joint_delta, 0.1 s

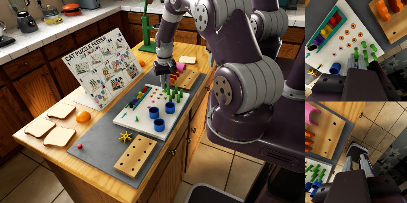R joints 46 33 10 136 -30 1 35, 240 -375 134, -1 0 -100, -78 -63 1, 27. L joints -43 47 24 74 0 35 -8, 404 -127 109, 0 0 -100, -77 -64 0, 13. Torso joints 920. Base. Camera 56 564 640, 41 -66 -63, -87 -48 -6

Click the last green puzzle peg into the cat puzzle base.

R500501499500500500500500 L500504501498500496500487
